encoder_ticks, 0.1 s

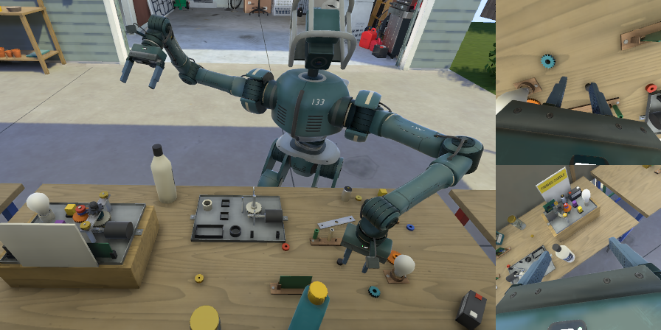R joints 118 86 -68 100 -87 92 -169, 426 -467 408, 72 7 -69, 10 -100 0, 110. L joints 106 58 -115 93 -82 78 33, 484 337 71, 0 -1 -100, 0 -100 1, 42. Torso joints 324. Base. Camera 1009 275 743, -69 -38 -61, -49 87 2
3386,3022,1273,3188,1060,3096,123,110,3249,2706,740,3108,1120,2932,2419,42,324,0,0,2048

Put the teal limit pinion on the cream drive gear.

3385,3023,1273,3188,1060,3095,123,110,3233,2730,741,3036,1119,2933,2327,42,324,0,0,2048
